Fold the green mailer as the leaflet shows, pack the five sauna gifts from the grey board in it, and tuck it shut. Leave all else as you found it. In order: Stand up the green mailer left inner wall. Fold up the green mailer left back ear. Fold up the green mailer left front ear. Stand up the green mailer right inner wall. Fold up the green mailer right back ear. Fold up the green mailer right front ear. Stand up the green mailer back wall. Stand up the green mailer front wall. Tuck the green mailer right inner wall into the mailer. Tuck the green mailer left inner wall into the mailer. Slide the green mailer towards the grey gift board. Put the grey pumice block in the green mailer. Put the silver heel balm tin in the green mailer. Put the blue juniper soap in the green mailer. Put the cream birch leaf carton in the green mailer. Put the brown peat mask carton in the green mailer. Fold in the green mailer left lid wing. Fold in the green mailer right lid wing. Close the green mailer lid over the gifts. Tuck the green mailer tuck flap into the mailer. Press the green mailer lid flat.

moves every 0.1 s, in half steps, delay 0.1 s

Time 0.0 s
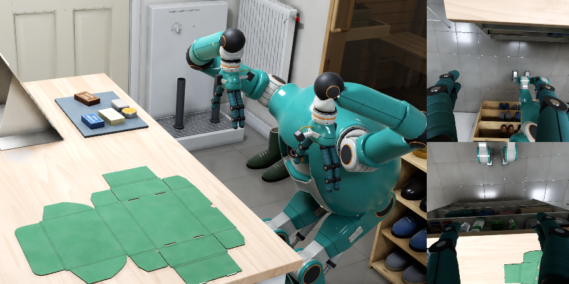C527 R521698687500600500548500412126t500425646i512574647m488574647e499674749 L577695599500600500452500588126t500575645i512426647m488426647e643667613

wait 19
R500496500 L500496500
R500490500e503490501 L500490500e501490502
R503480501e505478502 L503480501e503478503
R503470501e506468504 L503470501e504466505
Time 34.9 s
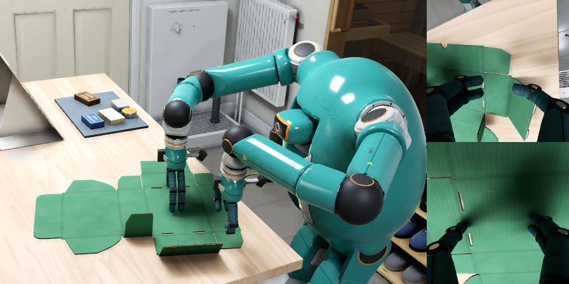C527 R485724609500600500519500402107t500437645i512562647m488561647e499675682 L519709559495598519519520404044t500531629i512470631m488470631e575653495

Rt500511502 L497566499495500498500
Rm500497500 L498560501496502500500
Rt500512502 L498550501496502500500
L497538499
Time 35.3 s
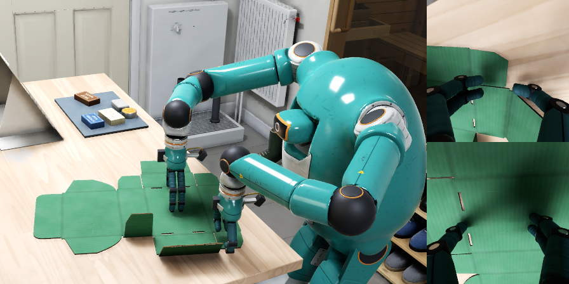C527 R486724609500600500519500402107t500437645i512561647m488561647e499675682 L520724559497599514518515403044t500531629i512470631m488470631e573660496

L499526498
hold
Lt500501502
hold
Lt500501503
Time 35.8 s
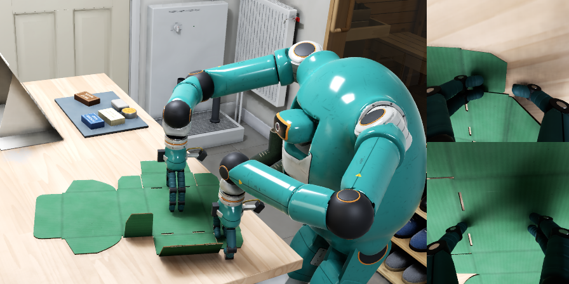C527 R485724609500600500519500402107t500437645i512562646m488561646e499675681 L520728559497599513518513403043t500530627i512470631m488470631e572662497

Ri500493501 L498508507
Rt500513501 L497510514t500502504
L496510523
Rm500498501 L496510525t500501504
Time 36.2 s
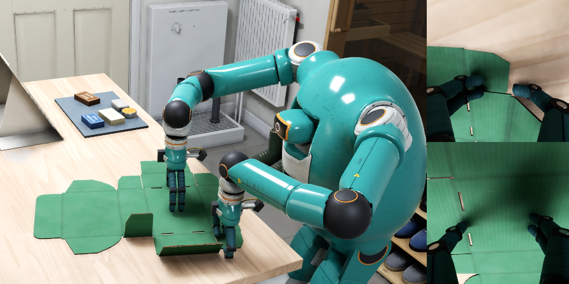C527 R485724609500600500519500402107t500437645i512562646m488561646e499675681 L520727560497599512518513403044t500531628i512470631m488470631e571662498

Rt500513502i500493502 L498504522499500498500
L497490516490500497500t500500504
L497478516483500496500
L496470517477500496500t500496500
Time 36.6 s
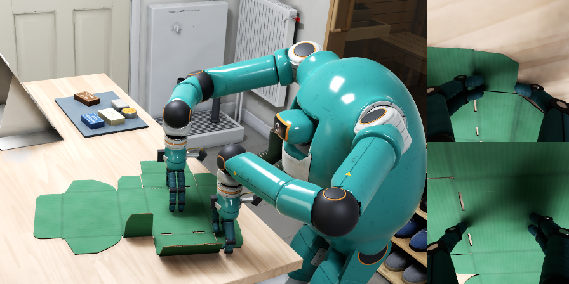C527 R485724609500600500519500402107t500437645i512562646m488561646e499675682 L520726563499600506519506402048t500536633i512470631m488470631e566663500

L494468519479500495500t500494498
Ri500492501 L494468524489500498500t500492497
L494472524504500500500t500491496
Rt500514503 L494478519523502504500t500489495
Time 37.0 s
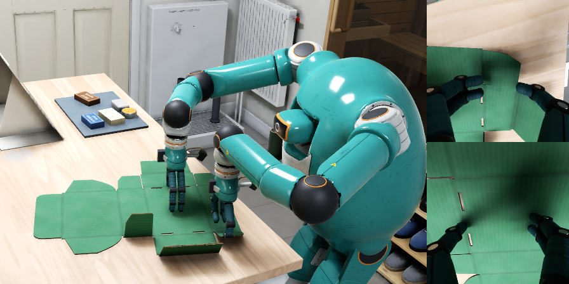C527 R485724609500600500519500402107t500437645i512561647m488561647e499675682 L519719566501600494519494402051t500538633i512470631m488470631e557660506

L496484517534502506500t500488495
Ri500493502m500498501 L494484519539502507500t500487495
L493484526540502509500t500487496
L493486533537502514500e545502477
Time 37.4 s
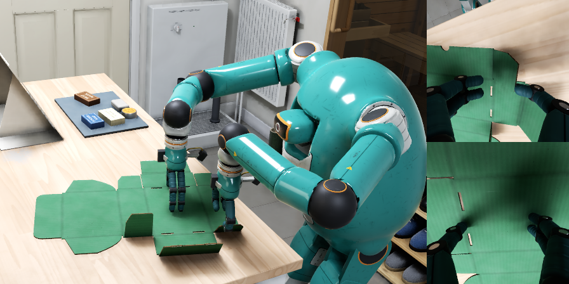C527 R486724609499600500519500402106t500437646i512560647m488561647e499675682 L519713569496599517519517403045t500533628i512470631m488470631e564659501

L493490537534502517500t500492501
Rt500514502 L493494539532502522500t500498503
Ri500493501 L494504541525502527500t500502504
L492514548518504530500t500506505
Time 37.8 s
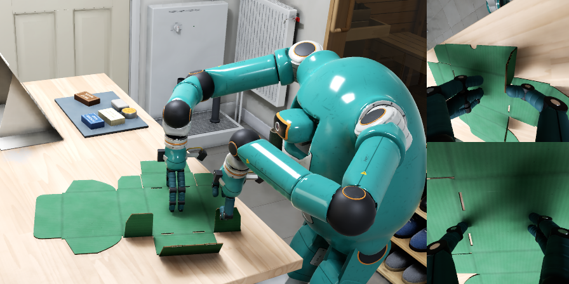C527 R485724609500600500519500402106t500438646i512561647m488561647e499675682 L517711577482591539513541410034t500522626i512470631m488470631e573660497

L491524555507502531500t500506504
L493536556497500531500t500506503
Ri500494501 L493538550491498527500t500506502
Rt500514501 L494538534489498517500
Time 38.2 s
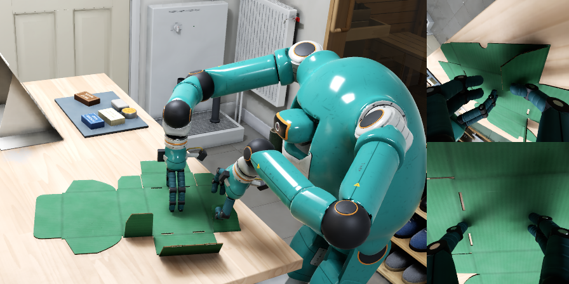C527 R485724609499600500519500402106t500438646i512561647m488561647e499675682 L515716589463583541501544410041t500528630i512470631m488470631e572669498

L493536522490496508500t500503500
L494530513493496503500t500502500
L497506499495498493500t500502499
L499474481497498480500
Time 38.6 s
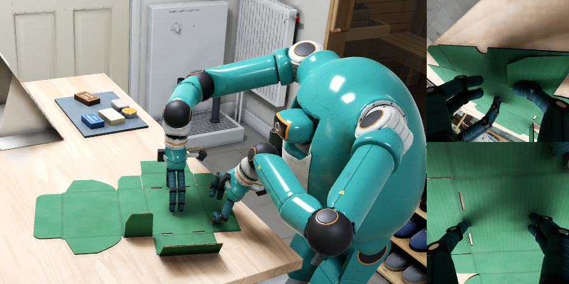C527 R485724609499600500519500402106t500438645i512561647m488561647e499675682 L514722593457584534501538408044t500531629i512470631m488470631e567677504

L498444460498498471500t500501500
Rt500513502 L500426444497498465500
Rm500497500 L505428440496498467500t500499500
L507442444495498474500t500498500
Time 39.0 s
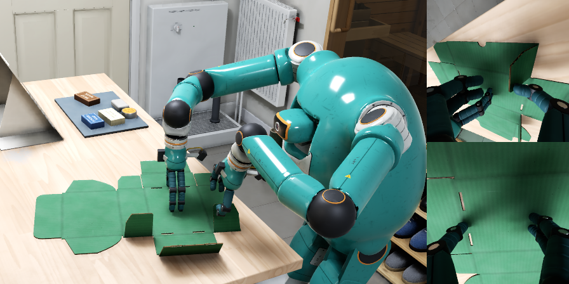C527 R485724609500600500519500402106t500438645i512561647m488562647e499675682 L515712586473591532510535407046t500533630i512470631m488470631e565665501

L504464458496498482500
L501486480497500493500
Rm500497501
hold
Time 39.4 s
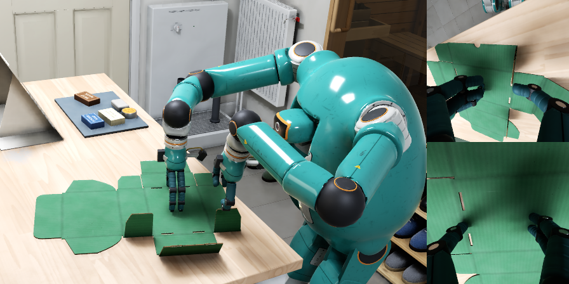C527 R485724609500600500519500402106t500438645i512561646m488561646e499675682 L517703577485595529515531406044t500531630i512470631m488470631e568657499

Rt500512502
hold
L496502500
Ri500494502 L495504498
L495504498
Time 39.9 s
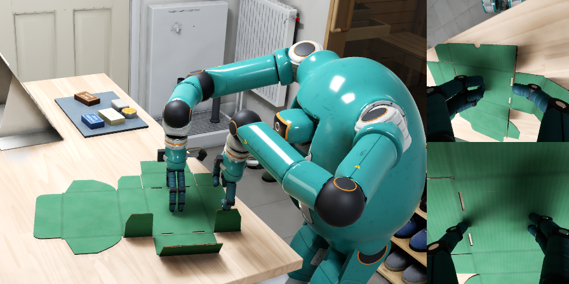C527 R485724609500600500519500402106t500438645i512561646m488561647e499675682 L517703577485595529515531406044t500531630i512470631m488470631e567657499

hold
hold
R502518499t500511501i500493500m500495500 L489500500497500497500t500503501i500496502m500496502
R502510499t500515501i500488500m500488500 L479498501494500496500t500506507i500488513m500488513
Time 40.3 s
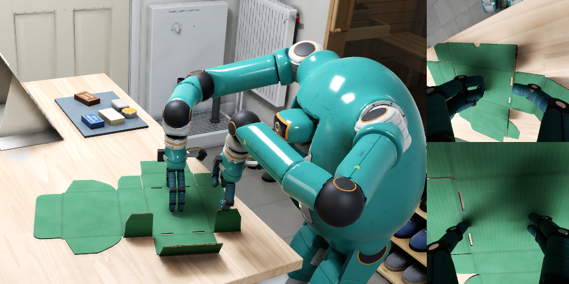C527 R485724609500600500519500402106t500438645i512561647m488561647e499675682 L517704577485595529515531406044t500531630i512470631m488470631e567657499

R502500499t500513500 L473498502492500496500t500518516i500480516m500480516
R500488500i500488500m500488500 L473496502492500495500t500525514i500476512m500476512
R500474500i500488495m500488495 L471494502490498495500t500524509i500485505m500485505
R500464504t500503500i500488492m500488492 L467496504487498494500i500488501m500488501
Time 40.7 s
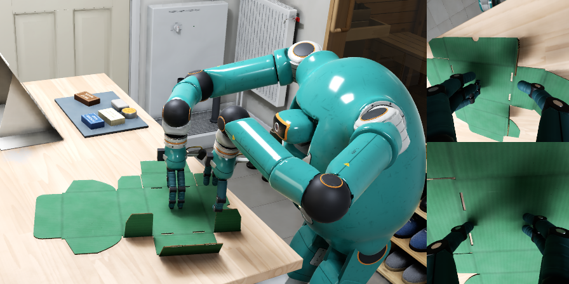C527 R486724609500600500519500402085t500449646i512551647m488551647e499674682 L512703577487596524515526405070t500542641i512455644m488455644e561657503

R496474523497500499500t500504500i500487486m500487486 L465498504486500492500
R488486541495500498500t500507496i500489488m500489488 L465498503489500493500t500502499
R487496550495500498500t500509492i500496493m500496493 L465498503489500493500
R487500550496502500500t500509488i500497496m500497496 L463498503487498494500
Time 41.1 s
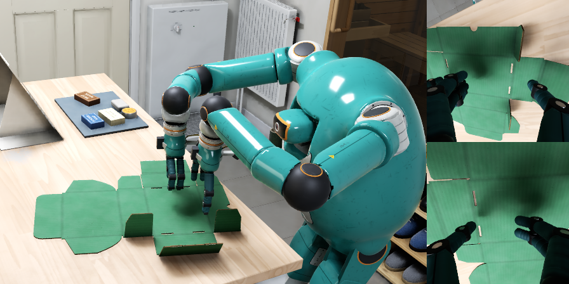C527 R484717614501600497519497402062t500454645i512533634m488533634e498672687 L504701577492599515517516403105t500562646i512440647m488440647e552655509

R487502550496502500500t500511489i500502500m500501500 L465498504487498494500
R487500550495500498500t500512497i500495498m500495498 L465498504489500493500
R488500547495500498500t500497503i500499499m500499499 L467498502489500493500
R488502547495500498500t500498499m500499499 L469500509490500495500
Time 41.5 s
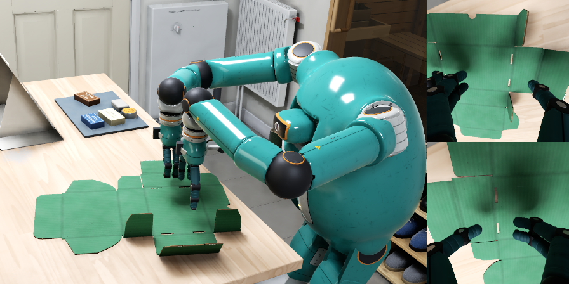C527 R481716625501600493519493402046t500468633i512531631m488531631e500672699 L496700578497600506518506402105t500562646i512439647m488439647e544653517

R486508554t500499495m500501500 L475508541493500498500
R486514565497500499500t500504495i500499500m500499500 L480520578
R485516574496500500500t500507498i500494499m500494499 L486528599499500503500
R485516580496500500500t500500499i500500501m500500501 L492530603500500506500e463510572
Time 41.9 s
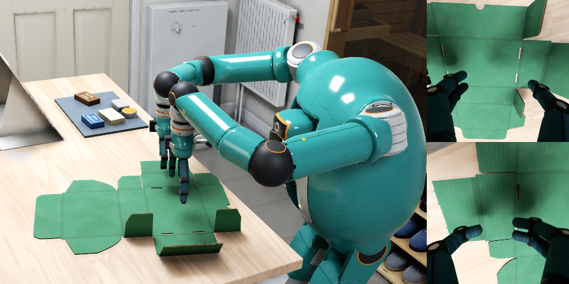C527 R478717637502600490519490402045t500468631i512530630m488530630e503673711 L491702586500600501519501402106t500562646i512439647m488439647e536653528

R485516578496500500500t500504498i500498500m500498500 L507538600499500515500e472514557
R486520571497500499500t500498499i500503501m500503501 L524548592499500526500e481522546
R489530551 L532554586499500530500
R492534531499500498500 L533554575498500529500
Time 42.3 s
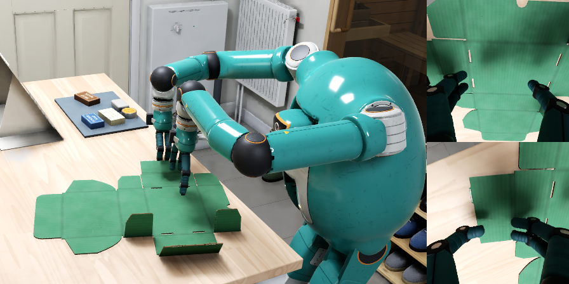C527 R475721654502599487519487403040t500471629i512528631m488528631e509673726 L491710608489599499519501402106t500562646i512439647m488439647e529657541

R497534514 L522556547499500520500
R500530504 L510552520
R501526497 L504542505501502502500
R501520497 L503532501
